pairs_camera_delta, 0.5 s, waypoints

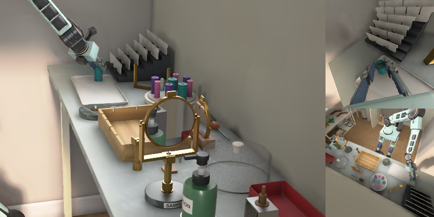R -263 -172 2195, 24 31 92, 94 14 -29, 33. Base. Camera 678, 3 -94 -35

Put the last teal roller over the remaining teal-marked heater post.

position x=+41 y=-29 z=-47 rotation rx=-0.1 ry=+2.8 rz=+0.9 grip=-8 | base forward=+0 left=+0 turn_left=+0.0
